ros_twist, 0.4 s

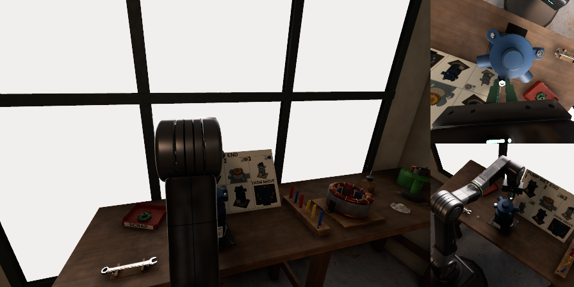R 565 -42 985, 0 0 -100, -53 85 0, 12. Base. Camera -76 -9 1350, 95 -9 -30, -10 -100 0

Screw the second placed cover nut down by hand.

twist: {linear: {x: 0.000, y: -0.002, z: 0.000}, angular: {x: 0.00, y: 0.00, z: 0.01}}
gripper: {position: 0.027}
cmd_vel: {linear: {x: 0.000, y: 0.000}, angular: {z: 0.000}}
